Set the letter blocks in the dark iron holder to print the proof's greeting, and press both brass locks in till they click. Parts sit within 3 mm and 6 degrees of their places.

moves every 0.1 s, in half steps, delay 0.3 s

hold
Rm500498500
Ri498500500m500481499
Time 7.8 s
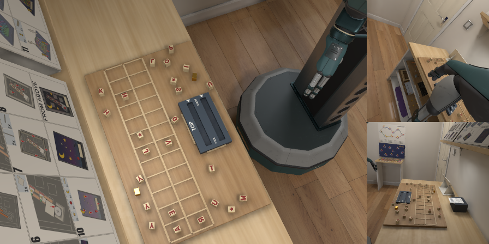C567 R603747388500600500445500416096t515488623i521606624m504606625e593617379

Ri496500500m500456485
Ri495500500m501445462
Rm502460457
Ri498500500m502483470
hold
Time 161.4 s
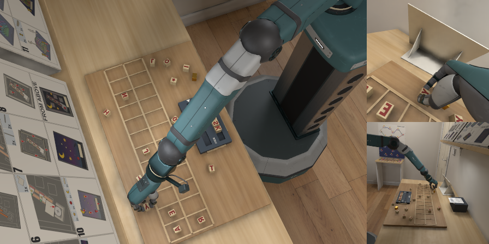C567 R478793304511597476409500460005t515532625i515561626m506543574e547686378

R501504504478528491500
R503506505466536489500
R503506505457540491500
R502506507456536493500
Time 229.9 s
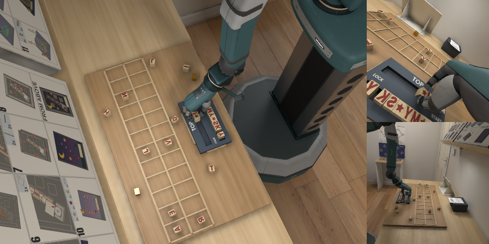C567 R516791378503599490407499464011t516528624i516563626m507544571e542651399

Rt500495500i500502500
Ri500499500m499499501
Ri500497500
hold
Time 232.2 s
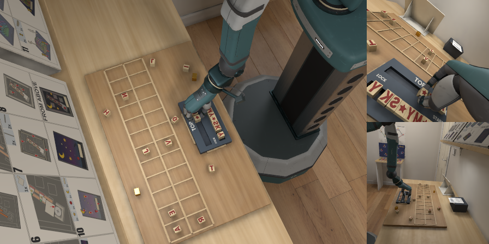C567 R516791377504599491408500462007t515530624i515561625m506543574e543651398

R499500504m500500497
R496500505
R496500505m500500497
R498500506502500501500
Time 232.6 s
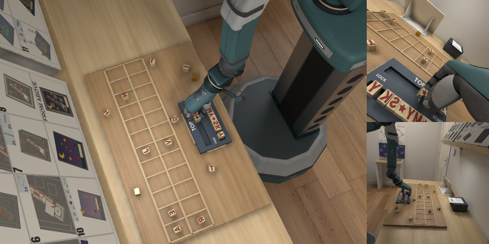C567 R516791377504600491408500462007t515531624i516560625m506544570e543651398

R498500506t502513496i502488496m500500497
hold
Rt501510497i501491497m500500498
Rt500503499i500497499m500500501
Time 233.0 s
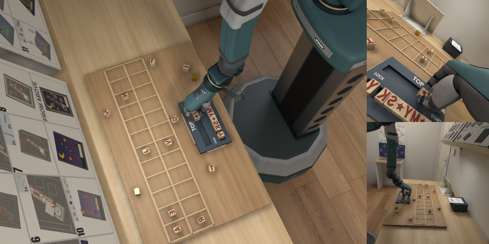C567 R516791378503600492408500462007t515531624i516560625m506544567e543651399

Rt500499500i500501500
Rt500497500i500503500
Rt500495500i500505500
Rt500494500i500508500m500499503
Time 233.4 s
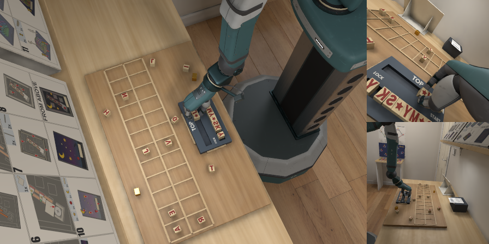C567 R516791378503600492408500462008t515530624i515561625m506544565e542651399

Rt500497500m500498504
Ri499505500m500498504
Rt500501500i499502500m500500502
Ri499500500m500500502
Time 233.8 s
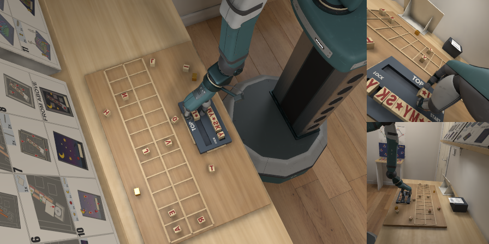C567 R516791378503600492407500462016t515524624i516567625m506543568e542651399

Ri500499500
Rm500501502
hold
R499498502
R495480509500502500500i500498500m500501501
R488464519500504500500t500499500i500499500m500501502
R471468547502512501500
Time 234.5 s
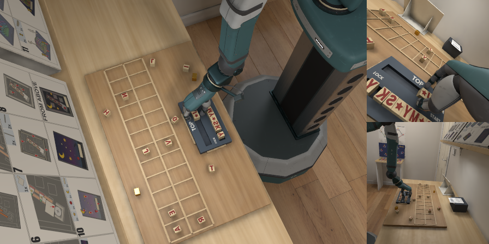C567 R516791378503600492407500462017t515525624i515570625m506542573e542651399

R452482575502520501500
R441488589502524501500
R442488593502526501500
R443490595502524501500
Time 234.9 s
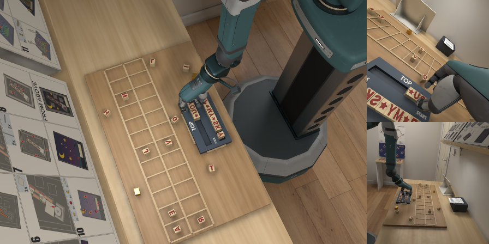C567 R511785385502600492405500468017t515524624i515569625m506543574e543646404

R441494597502524501500
R439502596502524501500
R443510595502522501500
R443512595502520501500
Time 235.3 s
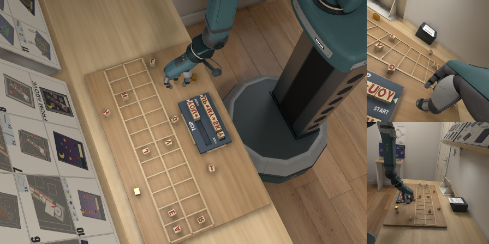C567 R499783404501600493401500486018t515524624i515569625m506543574e539644417

R444512592502518501500
R456514574502514501500
R471514552502510501500
R485508529
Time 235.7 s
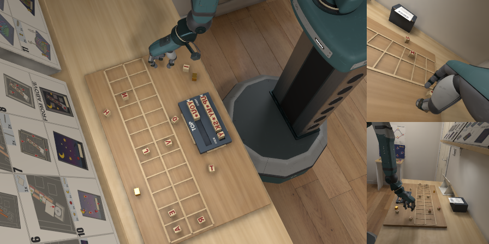C567 R486785424500600493400500502018t515524624i515569625m506543574e535646430

hold
R501500504
hold
R500500500
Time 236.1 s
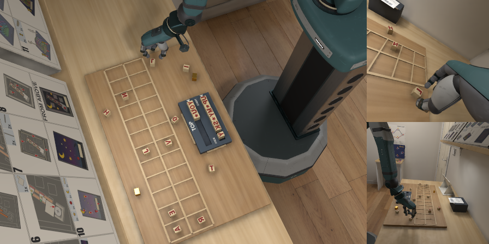C567 R481787433499600494400500508018t515524624i515569625m506543574e533650437

R493504489500498500500
R489508482
R492514485500498500500
R498522493
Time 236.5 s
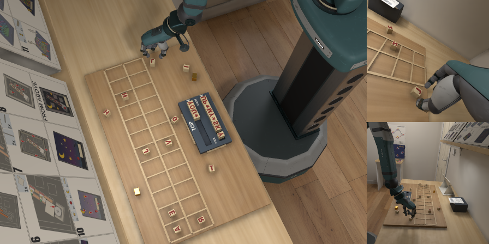C567 R481787433499600494400500508018t515524624i515569625m506543574e533650437

R501522498
R498518499500500500500t500505500i500495500
hold
R500504500i500495500
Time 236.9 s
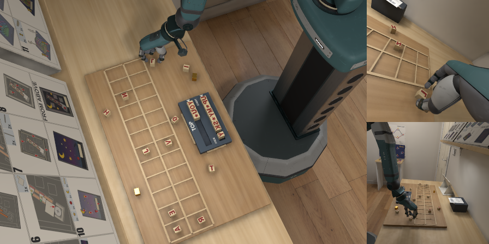C567 R479791430500600494400500507018t515524624i515569625m506543574e532653435

Rt500504500i500495500
Rt500504500i500495500
Rt500504500i500494500
Rt500504500i501494500
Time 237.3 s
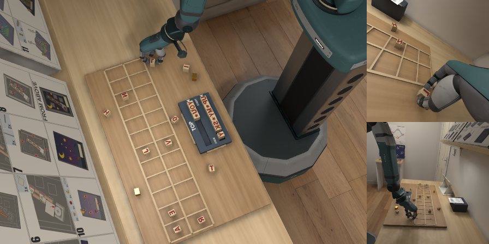C567 R479793430500600494400500507010t515529624i515564626m506543574e531655435

Rt500501499i500497499
Rt500502499m500500498
Rm500500497
R500500500498502499500m500500497
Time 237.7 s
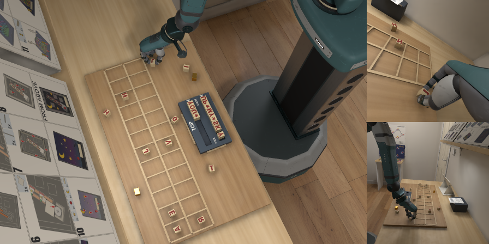C567 R479793430500600494400500507005t515531625i516559626m506543575e531655435

R500502500491514501500m500500498
R501502503482526503500
R503502503474536504500
R503502503469542507500
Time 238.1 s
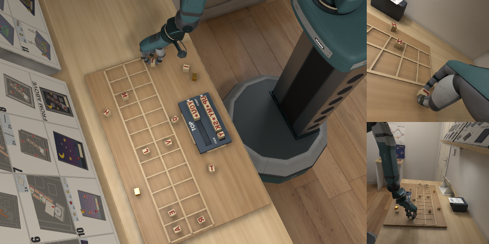C567 R479793430499600493400500508006t515531624i516559625m506544572e531655435

R503504503467542513500
R503504503466540515500
R505504504465540518500
R505506504466536521500
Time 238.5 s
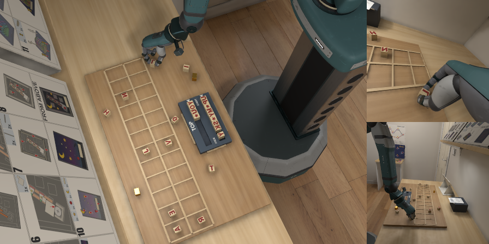C567 R479793430491596474406500535006t515531624i516559625m506544571e530657437

R503506503470530522500
R504506501475524520500i500499500m500500499
R504504501484514512500t500501500
Rt500499500i500501500m500500501
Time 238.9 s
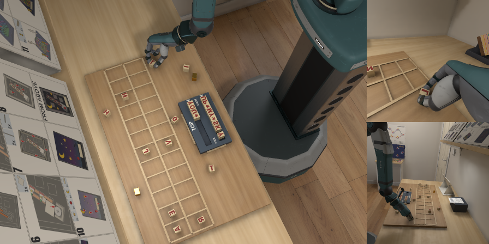C567 R479794430468584457420500560006t515531624i516559625m506544571e528662438

R500500500499500502500t500496500i500503500m500500501
Rt500494500i500505500
Rt500493500i499509500m500500501
Rt500497500m500500502
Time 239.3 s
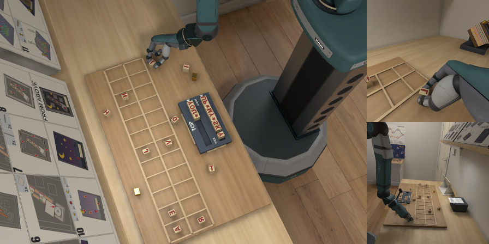C567 R479794430458577452425501566007t515530624i516560626m506544571e527667438

hold
hold
Rm500500501
R500498500t500498500i500502500
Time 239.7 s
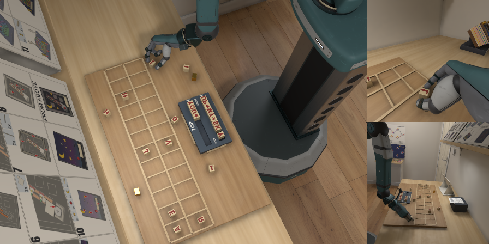C567 R479794430458577452425500566017t515524624i515568626m507544573e527667438

R498484499506496495500
R496472499511490491500
R495474496524476482500
R495486496537462474500
R493490496544454474500
R494492494544450478500
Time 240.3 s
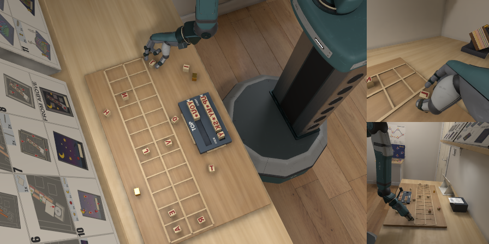C567 R479791430462580454423500564020t515523624i515571626m507544574e528663438

R494492492543446484500
R496494492541444490500
R499494491542444494500
R499494491540442498500
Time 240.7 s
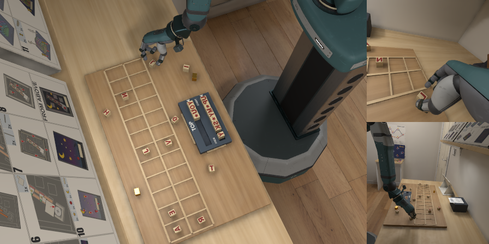C567 R479789429489596473407499536020t515523624i515571626m507544574e531654436

R500496492541442502500
R502496492539444508500
R505498491540444512500
R507498492541446517500
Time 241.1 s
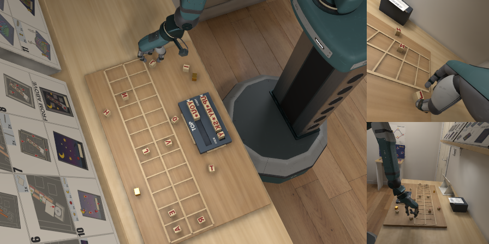C567 R478788429499600502400500494020t515523624i515571626m507544574e533651434

R508500494541448523500
R508502496540454527500
R508504496534462525500
R505506497525474520500
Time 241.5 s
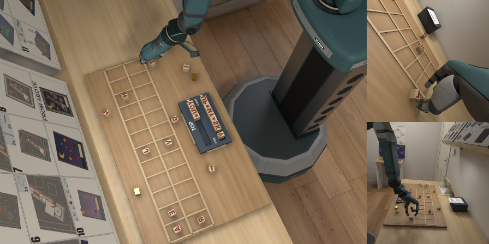C567 R479787429484594529411499454020t515523624i515571626m507544574e533651431

R503504499513486512500
hold
hold
R504514499505494506500
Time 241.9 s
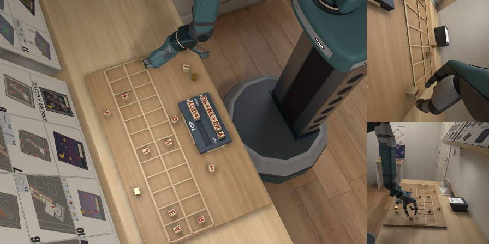C567 R479787428458580543428500431020t515523624i515571626m507544574e531656429

R509526499512490510500
R504528499508492507500
R503522499t500505500i500494500
hold
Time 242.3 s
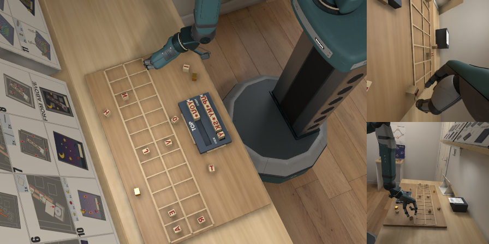C567 R479788428454577544430499428020t515523624i515571626m507544574e530658429

R500502500i500494500
Rt500504500i500494500
Ri500494500
Rt500504500i501493500
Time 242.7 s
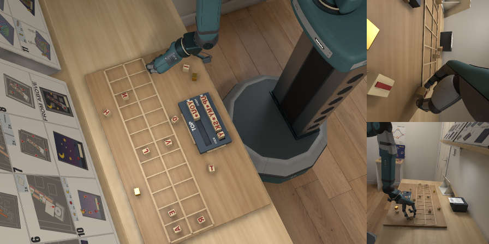C567 R480793428450573546433500426015t515526624i515567626m507544574e528663428

Rt501500500i500497499
Rt501502499i501496498m500500499
Rm500500498
R500502500t500503499i500498499m500500497
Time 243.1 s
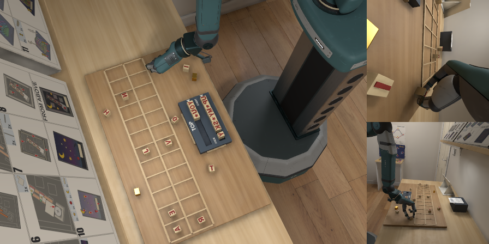C567 R480792428450573546433500426009t515529624i515561626m507544574e528663428

R500502500498502499500
R498500499492508491500
R497498501484514485500
R496496501477522478500
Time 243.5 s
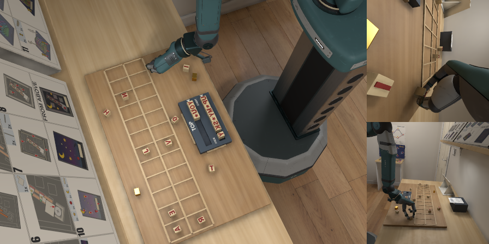C567 R480793428450573546433500426009t515528624i516560625m507544572e528663428

R496496501474528477500
R493496502473530479500
R495498503472532481500
R496498501472534483500
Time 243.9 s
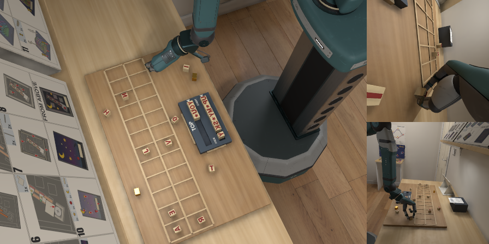C567 R480793428462583542426500433009t515528624i516561625m507544571e529660429

R497498501471536485500
R497498503473536487500
R497498503474536490500
R497500503473536492500
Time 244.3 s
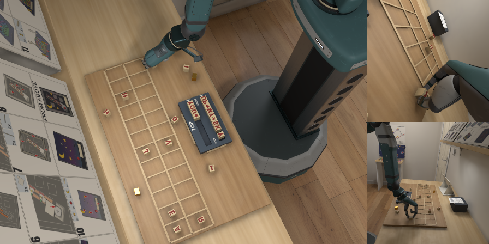C567 R480793428483594530412499453009t515528624i516561625m507544571e531656431

R497500503473538494500
R499500504474538496500
R499500504473538500500
R501502503472538502500
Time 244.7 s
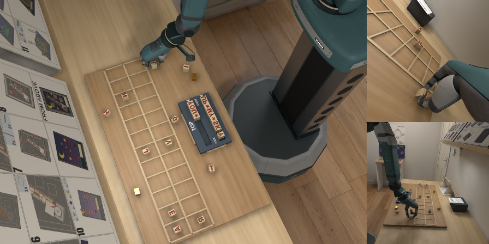C567 R480793428497599512402500479009t515528624i516561625m507544571e531655432

R501502503474538502500
R503502505474538504500
R503502505473536506500
R503502503475532507500
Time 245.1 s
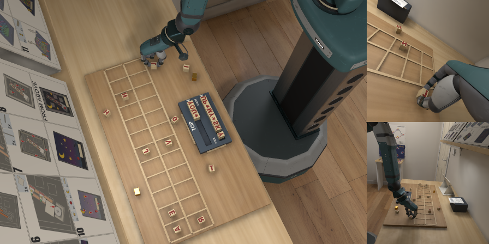C567 R479793427499600492400500507009t515528624i516561625m507544571e531655434

R501498503481524507500
R503476497491512503500
R508454488500498500500
R529454459505484497500
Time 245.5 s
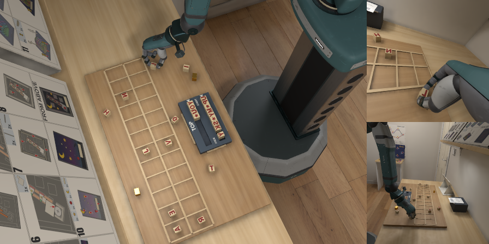C567 R480793427491596474406500533009t515528624i516561625m507544571e530657435

R549468429509474499500
R559478411509468499500
R561484406509464497500
R563486404509462497500
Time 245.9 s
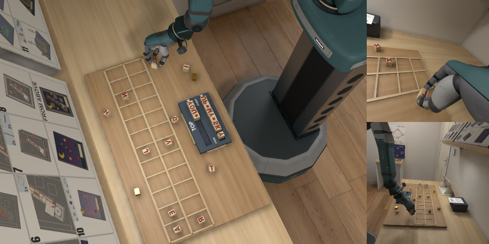C567 R483786424490595471406500534009t515528624i516561625m507544571e533650433

R564490402509462499500
R564498401509462499500
R564506401508460500500
R566510403508460500500
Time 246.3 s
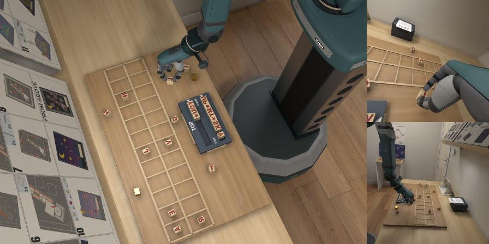C567 R496782405498597477400500509009t515528624i516561625m507544571e538644421

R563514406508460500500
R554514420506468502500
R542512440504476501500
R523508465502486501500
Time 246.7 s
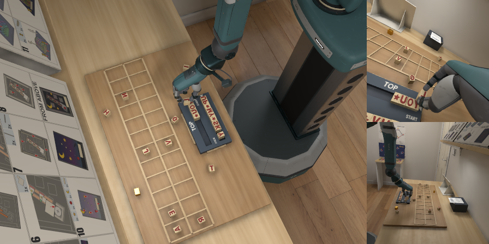C567 R509782386503599484402500480009t515528624i516561625m507544571e543643407

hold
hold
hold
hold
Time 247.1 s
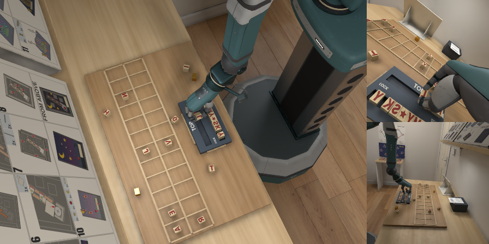C567 R518785374505599489407500462009t515528624i516561625m507544571e546645398

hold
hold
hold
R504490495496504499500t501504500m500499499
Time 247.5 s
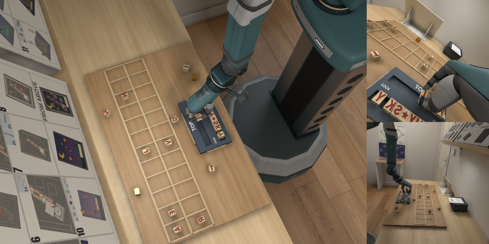C567 R518785373505599489408500462009t515528624i516561625m507544571e547645397

R507480485490508497500m500500498
R514482467483516493500
R524490451474520490500
R528498442469522492500t501503499
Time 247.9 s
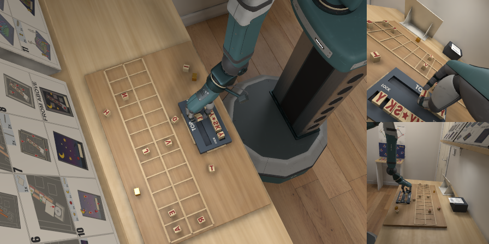C567 R518784373505599487407500463009t515529624i516561625m507544571e547645397

R529502440465522491500
R529506440463522493500
R528510444460520494500
R529514448459518496500
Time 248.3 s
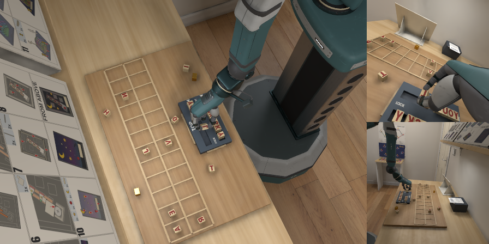C567 R523781363507595470403500476009t515529624i515561625m507544570e550645393

R525518453459516496500
R519528464461514498500
R516536476465512499500
R510538488473510500500
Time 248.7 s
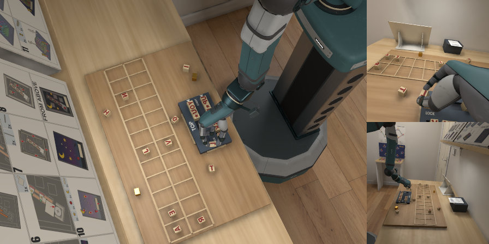C567 R528783350505582443400500491009t516529624i515561625m507544570e552653384

R503534497484506499500
R502522501
R499514502497500501500t499502500
Rt500501500i500499500
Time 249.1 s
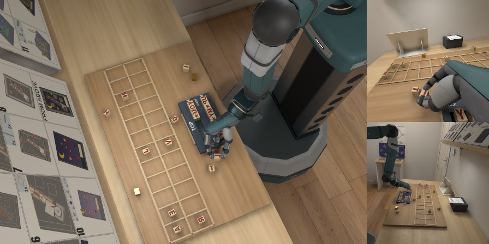C567 R531789344501565424400500500009t516529624i515561625m507544570e551670377

Rt500499500i500501500
R500500500t500497500i500504500
Rt500495500i500506500
Rt500494500i500509500m500500502
